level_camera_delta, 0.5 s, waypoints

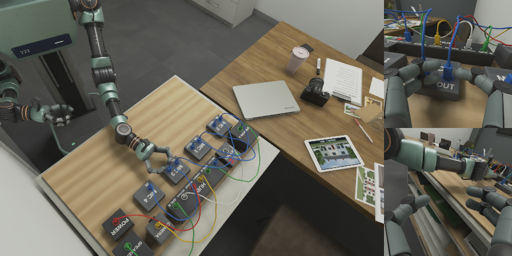R -451 915 620, 98 16 13, 17 -33 -93, 55, tips 0 -37 134, 12 35 135, -12 36 135. L -23 945 406, 83 12 -55, -55 -3 -84, 21, tips 0 20 129, 12 -18 130, -12 -19 131. Base. Camera 1006, 7 84 53, 100 -8 0

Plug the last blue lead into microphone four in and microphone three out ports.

R500500500500500500501t500501499i500500500m500500500 L471418553468520476505t500505500i500495500m500496500
